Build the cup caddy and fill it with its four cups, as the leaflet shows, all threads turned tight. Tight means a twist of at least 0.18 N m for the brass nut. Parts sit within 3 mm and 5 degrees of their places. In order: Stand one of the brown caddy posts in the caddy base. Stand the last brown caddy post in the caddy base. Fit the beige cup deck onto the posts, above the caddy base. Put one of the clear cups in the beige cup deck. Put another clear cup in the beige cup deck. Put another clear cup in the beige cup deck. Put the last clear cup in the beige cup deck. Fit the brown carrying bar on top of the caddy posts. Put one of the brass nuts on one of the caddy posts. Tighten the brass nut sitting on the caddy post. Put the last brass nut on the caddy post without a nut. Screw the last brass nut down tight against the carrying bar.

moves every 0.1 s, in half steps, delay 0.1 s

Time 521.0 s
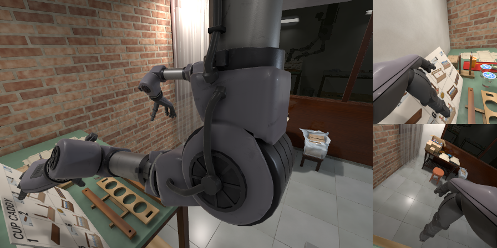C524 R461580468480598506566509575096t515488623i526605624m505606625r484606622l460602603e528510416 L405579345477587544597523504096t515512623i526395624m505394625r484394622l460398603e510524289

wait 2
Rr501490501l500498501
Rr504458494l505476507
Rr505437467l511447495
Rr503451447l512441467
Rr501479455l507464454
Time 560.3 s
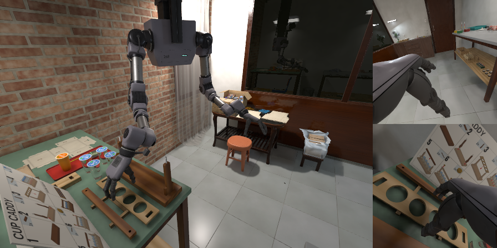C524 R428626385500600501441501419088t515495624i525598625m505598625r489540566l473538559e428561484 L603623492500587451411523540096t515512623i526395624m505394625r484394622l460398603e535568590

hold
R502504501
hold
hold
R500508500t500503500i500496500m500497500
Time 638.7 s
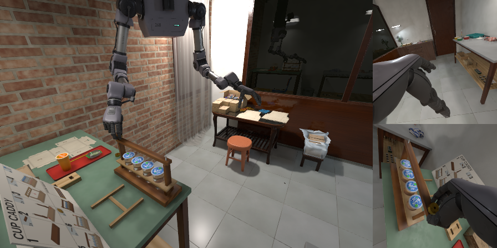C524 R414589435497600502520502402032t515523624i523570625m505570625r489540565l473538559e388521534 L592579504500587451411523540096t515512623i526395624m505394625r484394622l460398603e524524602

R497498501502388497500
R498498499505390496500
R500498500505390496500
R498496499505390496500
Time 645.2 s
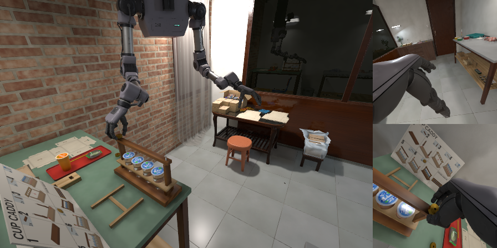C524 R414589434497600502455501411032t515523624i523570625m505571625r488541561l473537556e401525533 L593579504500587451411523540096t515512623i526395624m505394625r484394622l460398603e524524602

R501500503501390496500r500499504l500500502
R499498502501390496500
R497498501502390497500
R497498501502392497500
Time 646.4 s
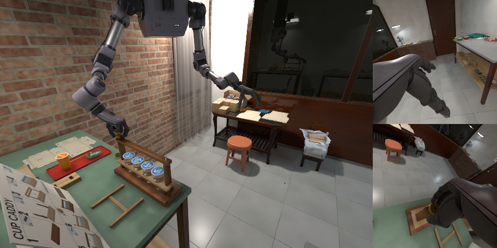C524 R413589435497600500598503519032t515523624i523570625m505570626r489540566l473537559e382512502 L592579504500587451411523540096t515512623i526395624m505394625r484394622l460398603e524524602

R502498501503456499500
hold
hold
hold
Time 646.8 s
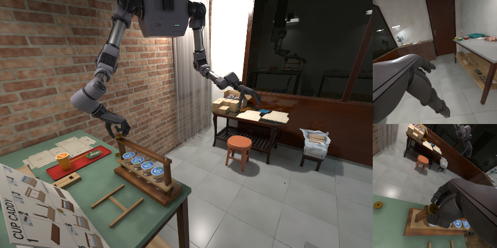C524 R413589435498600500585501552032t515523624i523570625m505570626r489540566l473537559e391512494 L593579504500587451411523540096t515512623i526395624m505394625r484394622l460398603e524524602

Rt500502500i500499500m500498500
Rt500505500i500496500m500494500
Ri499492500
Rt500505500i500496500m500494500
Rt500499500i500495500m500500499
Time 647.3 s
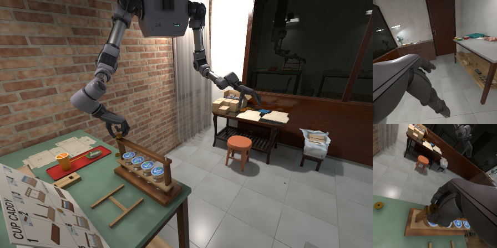C524 R413589435498600501585501552025t515526625i522566625m505567626r489540566l473537559e391512493 L593579504500587451411523540096t515512623i526395624m505394625r484394622l460398603e524524602

Rt500508498i500498499m500496498
Rt501516496i500495498m500492497r500500497l500500498
Rt502519495i500494498m500491497
R500500500500504500500t501514496i500494498m500492497r500500497l500500497
R500500500500526500500r500500497
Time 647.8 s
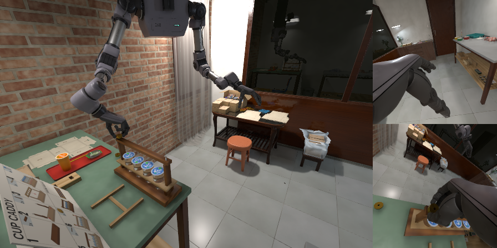C524 R413589435498600501585501552022t515528624i522564625m505566626r489540563l473537557e391512493 L593579504500587451411523540096t515512623i526395624m505394625r484394622l460398603e524524602

R500500500499554502500t501514496l500500498
R499500502499584502500t501515496m500491497r500500497l500500498
R502500501497602501500t502517495i499493498r500501497l500500498
R502500501496610499500t503519494i499492498m500489496l500501498
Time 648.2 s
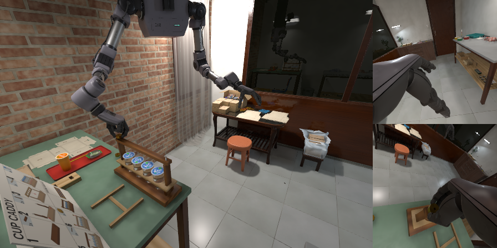C524 R413589435497600502599503511022t515528624i522564625m505566625r489540560l473537555e383512501 L593579504500587451411523540096t515512623i526395624m505394625r484394622l460398603e524524602

R503500502496612499500r500501498l500501498
R502500501496612499500r500501498l500501498
R504500501496612499500t502519494
R506500499494614501500
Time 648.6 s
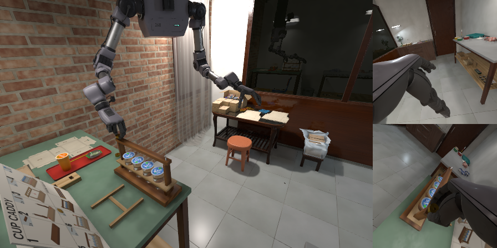C524 R413589435497600502578503438022t515528624i522564625m505566625r488542557l473539552e374514519 L592579504500587451411523540096t515512623i526395624m505394625r484394622l460398603e524524602

R504500498496612502500r500501499l500501499
R504500498496612502500
R502500497496612502500
R502500497496614502500
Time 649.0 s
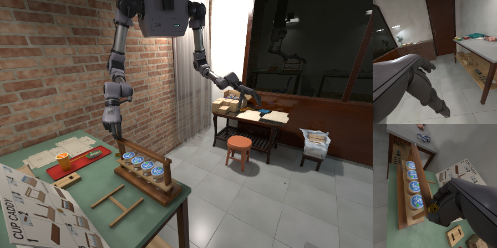C524 R414589435499600502500502400022t515528624i522564625m505566625r488543556l472540551e392523534 L592579504500587451411523540096t515512623i526395624m505394625r484394622l460398603e524524602

R501500496495610504500
R501500496497612505500
R499500497498612503500
R499500497498614503500
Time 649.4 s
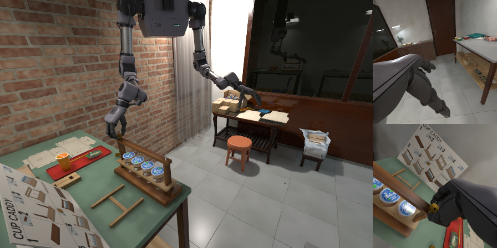C524 R414589434499600501437500423021t515528624i522564625m505566625r488543556l472540551e405526532 L593579504500587451411523540096t515512623i526395624m505394625r484394622l460398603e524524602

R499500497498612503500
R498500499498612503500
R497500498498612503500
R496500499501612503500
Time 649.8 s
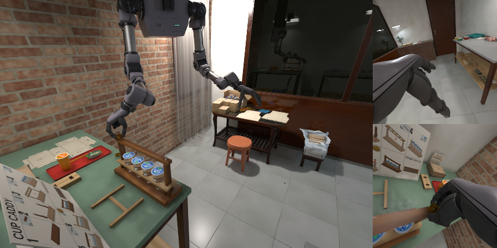C524 R413589434499600500400499500021t515528624i522564625m505566625r488543556l472540551e421523511 L593579504500587451411523540096t515512623i526395624m505394625r484394622l460398603e524524602

R496500499501612503500
R496500502501594503500
R498500503501574503500
R499500502500544500500
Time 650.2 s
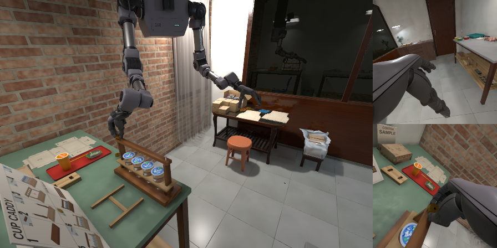C524 R413589434498600500419498558021t515529624i522564625m505566626r488543556l472540551e424518497 L593579504500587451411523540096t515512623i526395624m505394625r484394622l460398603e524524602

R500500500500518500500
R499500502
hold
Rt503514496i499493498m500492497l500501500
R500500500502494501500t501505499i500498499m500497499l500501500
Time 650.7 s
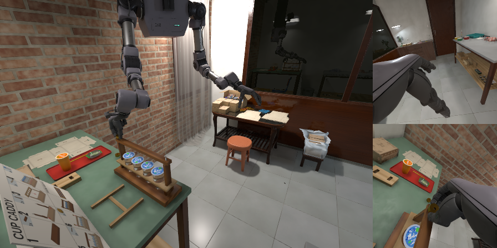C524 R413589434498600501427498569021t515529624i522564625m505566626r488543556l472540551e424515492 L593579504500587451411523540096t515512623i526395624m505394625r484394622l460398603e524524602

R500498500502484501500t500499500i500501500m500501500l500499500
R500498500501462498500l500499500
R500500500501440498500t499500500i500501500m500501500
R503502499501418498500t500499500i500501500m500501500
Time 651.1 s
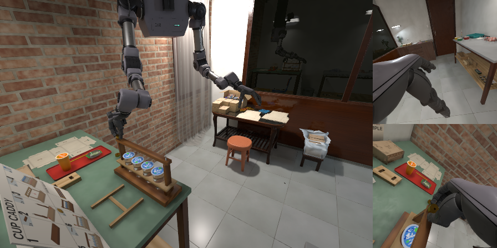C524 R413589434498600501419498559025t515527624i522565625m505567626r488543556l472539551e424517495 L593579504500587451411523540096t515512623i526395624m505394625r484394622l460398603e524524602

R504502501501400498500t500497500i500503500m500503500
R503502502503390499500i500503500m500503500
R503502502502390501500
R503500499500390500500i500502500r500498505l500499504
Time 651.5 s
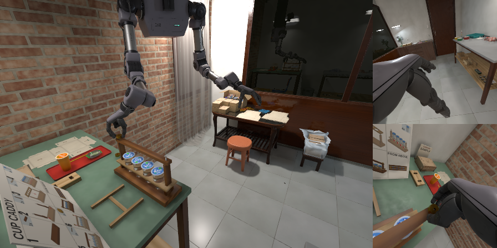C524 R413589434498600502400498496030t515524624i522568625m505570626r488543556l472539551e421524512 L593579504500587451411523540096t515512623i526395624m505394625r484394622l460398603e524524602

R503500502501388498500m500500499r500499505l501498505
R501500503502388497500r500499505l500498505
R501498503502390497500m500499500r500499505l500500505
R501498503499388497500r500499505
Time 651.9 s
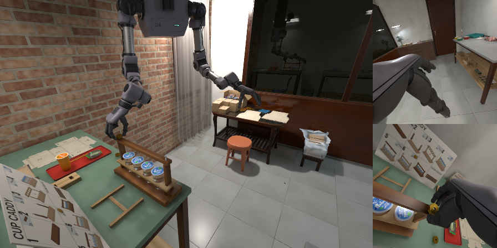C524 R414589434497600502432500427032t515524624i523570625m505571625r488541561l473537556e409526529 L593579504500587451411523540096t515512623i526395624m505394625r484394622l460398603e524524602

R501500503501390496500l500500502
R501500503502388497500
R500498500502390497500
R499498502502388497500
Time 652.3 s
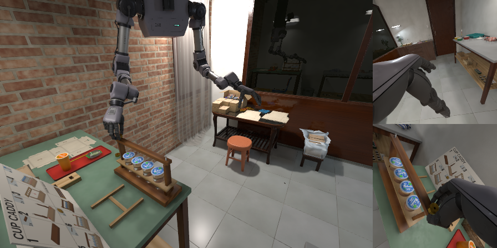C524 R414589435497600502504502400031t515524624i523570625m505570626r489540565l473537559e392523534 L593579504500587451411523540096t515512623i526395624m505394625r484394622l460398603e524524602

R497498501503388495500
R497498501503388495500
R498496499503390495500
R498496499505388496500
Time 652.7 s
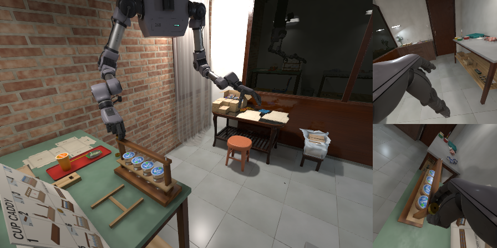C524 R413590435496600501573504432031t515524624i523570625m505570626r489541566l473537559e376515524 L592579504500587451411523540096t515512623i526395624m505394625r484394622l460398603e524524602

R498496499505388496500
R500498500505388496500
R498498499505392496500
R501496498505404496500
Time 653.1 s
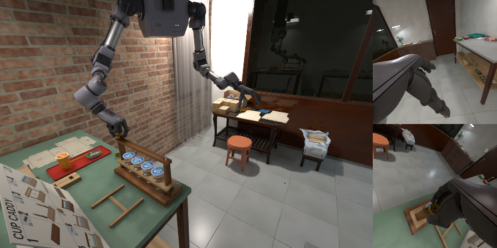C524 R413589435497600500600503505031t515524624i523570625m505570626r489541566l473537559e379512506 L592579504500587451411523540096t515512623i526395624m505394625r484394622l460398603e524524602

R501496498504426498500
R502498501504456501500
R500498500503482502500
hold
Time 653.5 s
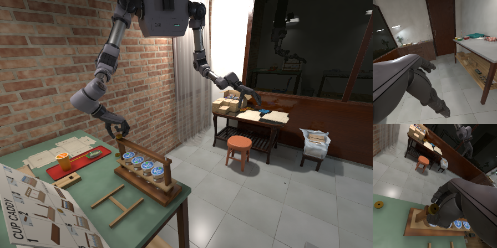C524 R413589435498600501584501555031t515524624i523570625m505570626r489541566l473537559e392512493 L593579504501587451411523540096t515512623i526395624m505394625r484394622l460398603e524524602

R500500500500500500500
hold
R500500500
Rt500501500i500499500m500498499
Rt500505500i500496500m500494499
Rt500508500i499492500m500495500
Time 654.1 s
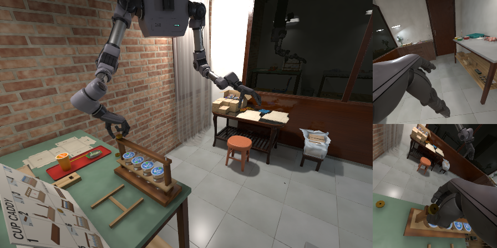C524 R413589435498600501583501556030t515524624i522569625m505569625r489541566l473537559e393512492 L593579504500587451411523540096t515512623i526395624m505394625r484394622l460398603e524524602

Rt500504500i500496500m500496500
Rt500498500i500496500m500501500
Rt501507498i500498499m500496498
Rt501516495i500495498m500493497r500500497l500500498
Rt502522493i499492497m500490496
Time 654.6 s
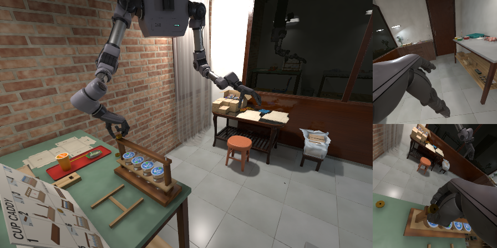C524 R413589435498600501583501556024t515526624i522564625m505567625r489541566l473537559e393512492 L593579504500587451411523540096t515512623i526395624m505394625r484394622l460398603e524524602

R500500500500504500500t502520494r500500497l500500497
R500500500500528500500r500500497
R500500500499556502500l500500498
R501500503499584502500r500500497l500500498
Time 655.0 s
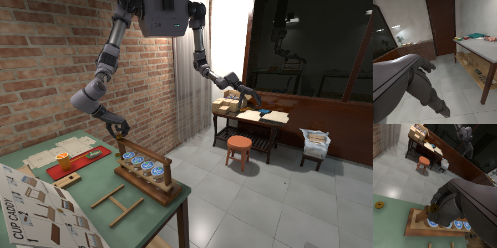C524 R413589435498600501589501545021t515529624i522564625m505566625r489541561l473537556e388512496 L593579504500587451411523540096t515512623i526395624m505394625r484394622l460398603e524524602

R503500502497602501500
R503500502496610499500r500501497l500501498
R504500501496614499500
R503500499496612499500
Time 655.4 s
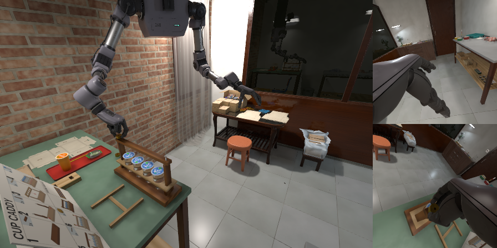C524 R413589435497600502599503486021t515529624i522564625m505566625r488541558l473538554e377512509 L592579504500587451411523540096t515512623i526395624m505394625r484394622l460398603e524524602

R503500499496610499500r500501499l500501498
R503500499496608502500
R504500498496606502500
R505500496496608502500
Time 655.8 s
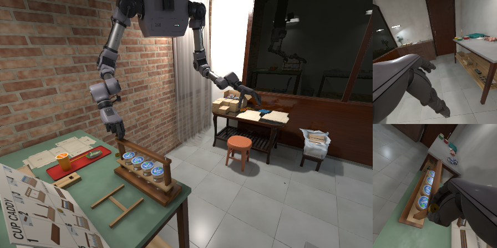C524 R413589435498600502553503415021t515529624i522564625m505566625r488542557l472539551e381519530 L593579504500587451411523540096t515512623i526395624m505394625r484394622l460398603e524524602

R504502498496612502500r500501499l500501499
R502502497495614504500
R501500496495614504500
R501500496495616504500
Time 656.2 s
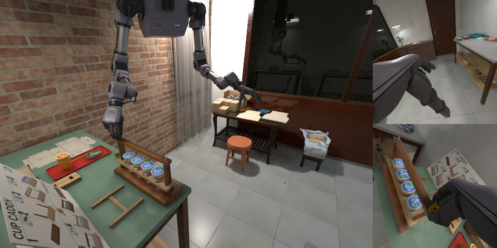C524 R414589435499600502488502401021t515529624i522564625m505566625r488543556l472540551e395523534 L593579504500587451411523540096t515512623i526395624m505394625r484394622l460398603e524524602

R499500497498614503500
R499500497498614503500
R499500497498614503500
R498500499498612503500
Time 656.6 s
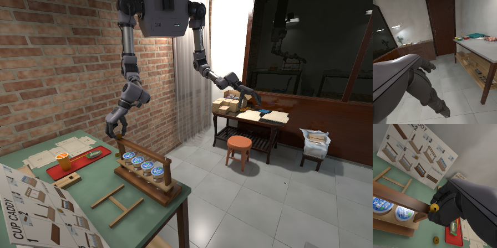C524 R414589434499600501414500448021t515529624i522564625m505566625r488543556l472540550e415526522 L593579504501587451411523540096t515512623i526395624m505394625r484394622l460398603e524524602

R498500499498614503500
R497500501499616504500
R497500501501614503500
R496500502501600503500
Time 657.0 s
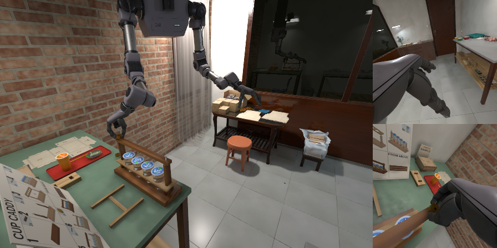C524 R413589434498600500401498516021t515529624i522564625m505566625r488543556l472540550e422522507 L593579504500587451411523540096t515512623i526395624m505394625r484394622l460398603e524524602

R496500502501580503500
R499500502502552501500
R500498500500524500500
hold
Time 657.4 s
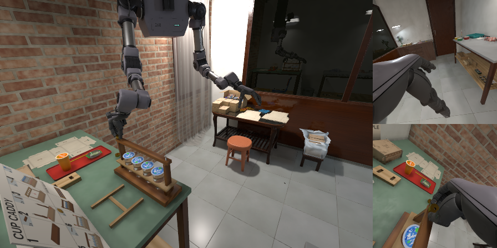C524 R413589434498600501426498567021t515529624i522564625m505566625r488543556l472540550e424516493 L593579504500587451411523540096t515512623i526395624m505394625r484394622l460398603e524524602

R499500502
hold
Rt502516495i499493498m500491497
R500500500502494501500t501507498i500497499m500496499
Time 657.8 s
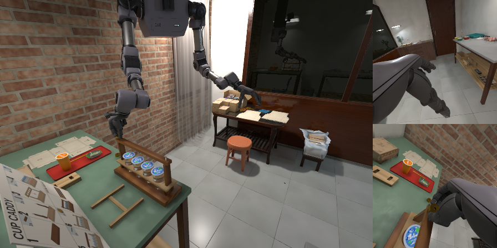C524 R413589434498600501427498569021t515529624i522564625m505566625r488543556l472540550e424515492 L593579504500587451411523540096t515512623i526395624m505394625r484394622l460398603e524524602

R500500500502486501500t500499500i500501500m500501500
R502500501501468498500
R502500501501448498500
R502502501501424498500t500499500i500501500m500501500
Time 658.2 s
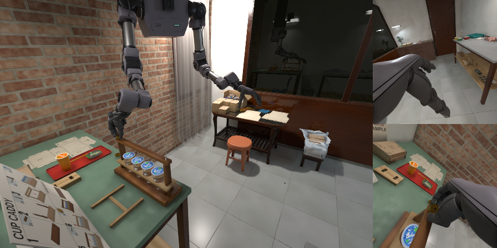C524 R413589434498600501417498556024t515527624i522566625m505568625r488543556l472540550e424517495 L593579504500587451411523540096t515512623i526395624m505394625r484394622l460398603e524524602

R503502499503404499500t500498500i500502500m500502500
R502502501502394501500t499497500i500503500m500503500
R504500501500390500500i500502500m500502500
R503500502501390498500t500499500m500500499r500499502l500499501
